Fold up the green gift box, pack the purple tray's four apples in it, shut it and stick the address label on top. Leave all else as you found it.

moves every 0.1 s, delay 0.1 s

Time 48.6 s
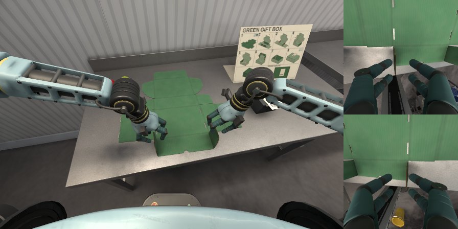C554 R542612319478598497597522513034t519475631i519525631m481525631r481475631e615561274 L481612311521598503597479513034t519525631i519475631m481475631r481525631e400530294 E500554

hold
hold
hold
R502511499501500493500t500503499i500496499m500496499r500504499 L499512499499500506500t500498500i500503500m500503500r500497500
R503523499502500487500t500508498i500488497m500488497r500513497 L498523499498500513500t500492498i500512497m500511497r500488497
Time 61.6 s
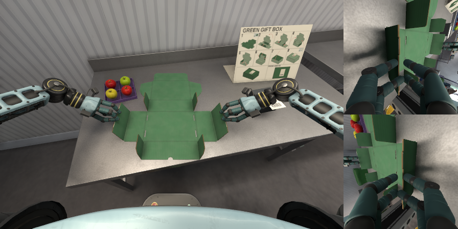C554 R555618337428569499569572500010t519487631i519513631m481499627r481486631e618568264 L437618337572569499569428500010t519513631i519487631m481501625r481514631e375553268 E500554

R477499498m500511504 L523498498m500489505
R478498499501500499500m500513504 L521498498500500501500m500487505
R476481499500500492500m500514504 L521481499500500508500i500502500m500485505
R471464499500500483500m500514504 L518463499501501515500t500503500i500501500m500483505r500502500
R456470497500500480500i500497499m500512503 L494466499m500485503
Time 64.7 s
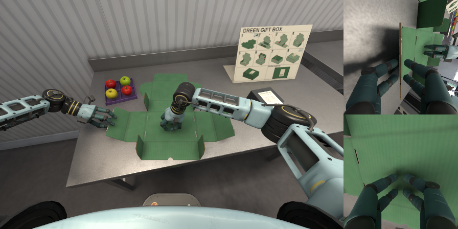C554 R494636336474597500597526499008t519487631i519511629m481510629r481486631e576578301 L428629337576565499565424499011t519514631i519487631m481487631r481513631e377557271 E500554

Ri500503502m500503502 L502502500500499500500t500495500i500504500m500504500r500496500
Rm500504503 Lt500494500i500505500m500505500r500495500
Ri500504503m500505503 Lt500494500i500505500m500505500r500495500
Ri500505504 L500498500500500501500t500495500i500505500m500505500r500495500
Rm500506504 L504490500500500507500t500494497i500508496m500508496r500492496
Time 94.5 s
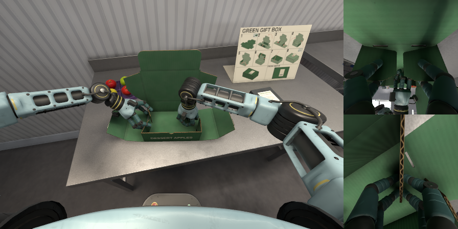C554 R517635342506600505587498451001t519491629i519509630m481507631r481493631e579575301 L469625340568573501500499600070t519542631i519456631m481457631r481542632e386554286 E500554

R498466497501498499500t500497500i500502500m500503500r500498500
R503450494501491499500t500489501i500511500m500512500r500488500 Lt499503500r500505500
R511444490501482500500t500495501i500506501m500507500r500493500 Lr500506500
R522454492502472500500t500492501i500509501m500510500r500490500 Li500499501
R531471496503465500500t500496501i500505501
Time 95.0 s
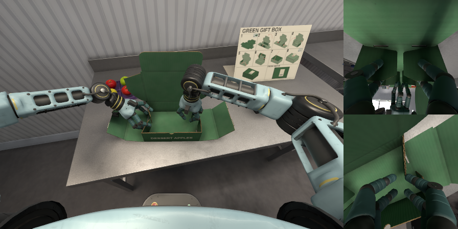C554 R518618340505599509593499462016t519484630i519516630m481515631r481485631e583569302 L469625340568573500500500600070t519542631i519457631m481458631r481542631e386554287 E500554

R530491500503467500500t500496501i500503501 Lr500507500
R522504502502474500500t500500501i500499500m500500501r500500501 Lm500499500
R512516502501485500500t500503500i500494499m500493499r500507499 Lt499504500
R504526501t500502500i500498500m500498500r500502500 Lm500498500r500506499
R498534500t500506498i500491497m500491497r500509497 Li500498500r500506499
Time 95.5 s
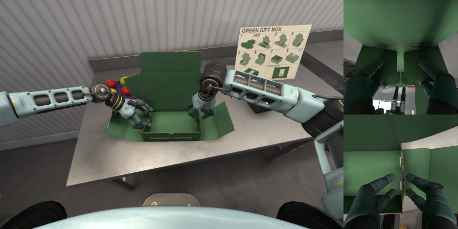C554 R528617340500599514600500501019t519482631i519517631m481517631r481483631e595565296 L469625340568574500500500600070t519543631i519457631m481457631r481544632e386554287 E500554

R493539500t500502500i500499500m500498500r500501500
R488539500t500505499i500493498m500492498r500508498
R485537500500500500500t500512495i500481491m500480491r500520491
R487531500t500521489i500469482m500469481r500531481 Lm500498501
R492525500t500514492i500478487m500477486r500522486
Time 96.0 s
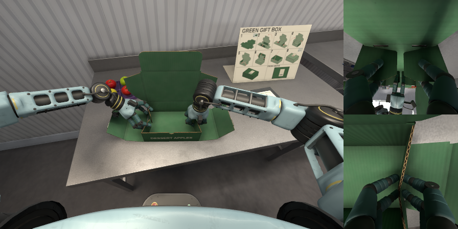C554 R524633340500599514600500501000t519492627i519505626m481509628r481496626e591572297 L469626340568574500500500600069t519543631i519457631m481457631r481545631e386554287 E500554

R496521500t500516491i500476484m500471481r500524484 Lr500504500
R499501502t500516491i500475483m500469480r500524484 L499501502500500500500t499504499i500497499m500497500
Li500496499m500496500r500502500
hold
Rm500469479r500524483 Li500497500
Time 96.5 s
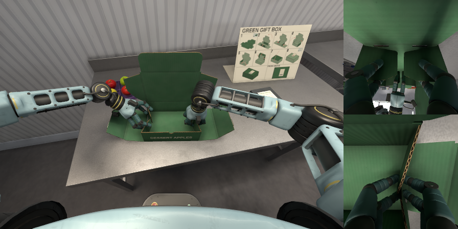C554 R523633340500599514600500502000t519492627i519505626m481509628r481497625e590572296 L469625340567574500500500600071t518544631i519457631m481457632r481545631e386553287 E500554

Li500497500m500497499r500501500
Lt499503500
hold
Li500498500r500501500
Lr500501500
Lm500498500r500499500
Ri500476484m500470480 Lt499503501
R500501500t499511495i500482490m500476486r500517489 L500500500
R500500500t499507498i500488494m500482491r500512494 L500498500m500499500
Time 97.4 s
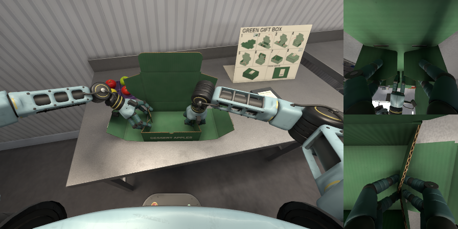C554 R524633340500599514600500501000t519492627i519505626m481509628r481496626e591572296 L469625339567574500500500600072t518544631i519456631m481456631r481544631e386553286 E500554

Rt499504499i500492497m500486494r500508497 Lt500503500
Rt500502499i500495498m500490495r500505498 L500498500t500501499i500503500m500502500r500497500
R500504499t500501500i500498499m500493497r500502499 Lt500496499i500509500m500509500r500491500
R500510499t500499501i500500501m500496499r500500501 Lt500491499i500516499m500515499r500485499
R499514499t500498501i500502501m500498499r500499501 Li500512500
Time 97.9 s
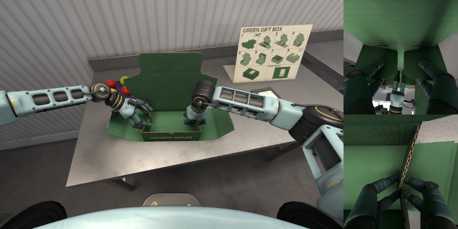C554 R524633339500599514600500501000t519490628i519506627m481510628r481495627e591572296 L469625339567574500500501600065t519542631i519460631m481460631r481540631e387553286 E500554

R499517499t500498501i500503502m500499500r500498501 Lt500497500i500503500m500504500r500496500
R499512499t500497501i500503502m500501501r500498501 Lt500502501i500496501m500496501r500503501
Ri500502501m500500501r500498501 Lt500504501i500493501m500494501r500505501
Rt500506497i500490495m500489496r500509496 Lt500504500i500493500m500494500r500505500
Rt500516492i500477486m500476487r500521487 Li500494500m500495500r500503500
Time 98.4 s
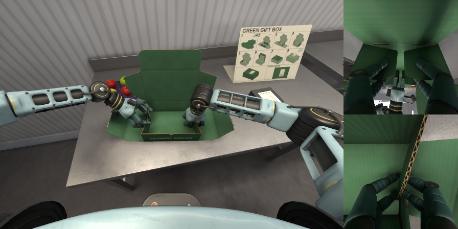C554 R523637340500599514600500502006t519487630i519510629m481510628r481493628e590574296 L469624339567574500500500600057t519538631i519465631m481464631r481538631e386553286 E500554

Rt500521488i500471479m500469480r500528480 Lt500503500i500495500m500496500r500502500
Rt500518490i500474482 Li500495500m500496500r500502500
Rm500471481 Lt500503500
Rt500516491i500475483
Li500496500r500501500
hold
Li500496500
Lm500497500r500501500
hold
L499501499
L498494499m500498500
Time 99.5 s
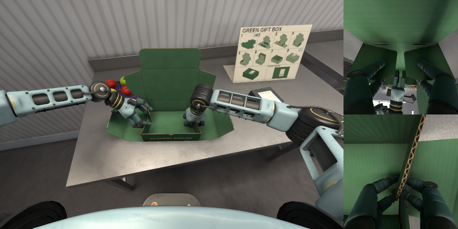C554 R523637340500599514600500502000t519492627i519505626m481508627r481495627e590574296 L469624340567574500500500600063t519541631i519461631m481459631r481541631e386553286 E500554

L497485499t500498500i500501500m500502500r500497500
L490478500500500498500t500494500i500508500m500508500r500492500
L481477500501499496500t500486499i500521498m500521498r500480498
L473480500507506496500t500477495i500535490m500535491r500466491
L469484499516516499500t500499500i500499500m500501500r500499500
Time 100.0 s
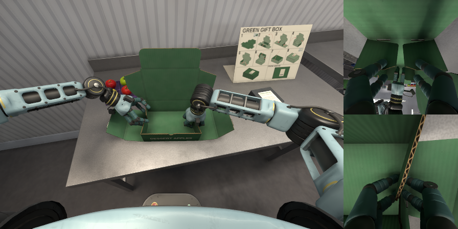C554 R523637340500599514600500502000t519492627i519505626m481508627r481495627e590574296 L466618339569573500499500600050t519534631i519468631m481467631r481534631e383551283 E500554

L468486498523525502500m500489502r500510502
L468488497527529504500t500505502i500488504m500489503r500511503
L467489496528531505500t500501501i500495501m500495501r500505501
L467491496529532505500t500498500i500501500m500501500r500499500
L467493497528532505500t500497500i500505500m500505500r500495500
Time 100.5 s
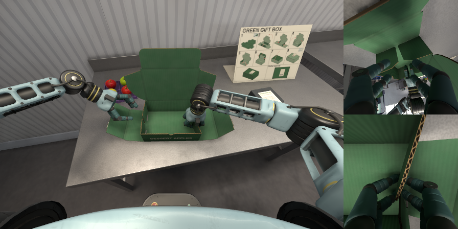C554 R523637340500599514600500502000t519492627i519505626m481508627r481495627e590574296 L452612339567574501532469589043t519530631i519471631m481471631r481529631e378552274 E500554

L468496497528533505500t500499500i500501500m500501500r500499500
L468497497527533505500t500497500i500504500m500504500r500496500
L467499497527534505500t500488497i500517495m500517495r500483495
L467500497526534505500t500495500i500504500m500504500r500496500
L468502497525534505500t500500501e496499491
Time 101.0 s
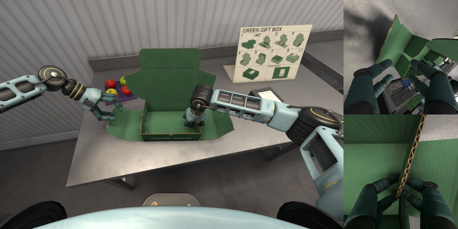C554 R523637340500599514600500502000t519492627i519505626m481508627r481495627e590574296 L437610337562578501570444543031t519524630i519478630m481478630r481523630e375552267 E500554

L468507500520526502500t500494499i500509498m500509498r500491498e498500495
L470512504512516499500t500496501i500502501m500502501r500498501e500502499
L473518508505506496500r500498501e502505505
L477523511502502494500t500501501i500499501m500499501r500501501e504506510
L488532512501500491500
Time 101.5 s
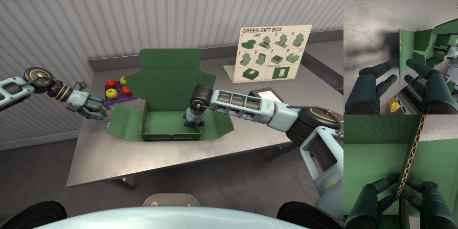C554 R523637340500599514600500502000t519492627i519505626m481508627r481495627e590574296 L423614338562579501579438502018t519518631i519484630m481484630r481516630e374553265 E500554

L500542511501500487500i500498500m500498500r500502500
L519541508500500482500t500507500i500491501m500491501r500509501
L536530505500499478500t500502500i500496501m500496501r500504501
L549518502501499474500t500512500i500487500m500487500r500513500
L555510500501499470500
